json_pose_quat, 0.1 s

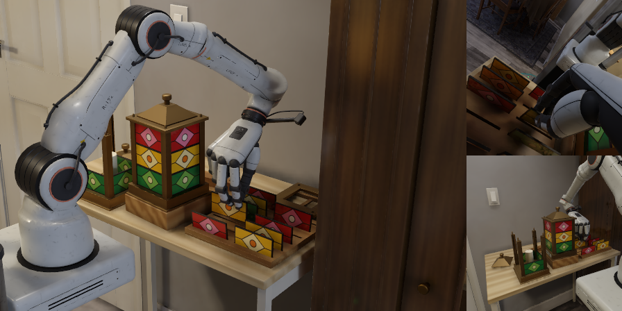R 518 -93 87, -6 -1 -100, -99 -11 6, 0, tips 21 56 176, 34 76 178, 9 77 178, -14 58 85, -30 58 77. Base. Camera -649 -1172 850, 68 63 -38, 69 -73 1
{"arm": {"position": [0.518, -0.093, 0.087], "rotation": [0.023, 0.744, -0.668, -0.021], "gripper": 0.000, "thumb": [0.021, 0.056, 0.176], "index": [0.034, 0.076, 0.178], "middle": [0.009, 0.077, 0.178], "ring": [-0.014, 0.058, 0.085], "little": [-0.030, 0.058, 0.077]}, "base": [0.000, 0.000, 0.000]}

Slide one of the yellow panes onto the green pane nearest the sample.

{"arm": {"position": [0.501, -0.080, 0.115], "rotation": [0.025, 0.780, -0.625, -0.020], "thumb": [0.023, 0.074, 0.170], "index": [0.031, 0.066, 0.175], "middle": [0.008, 0.069, 0.174], "ring": [-0.014, 0.058, 0.082], "little": [-0.030, 0.058, 0.074]}}
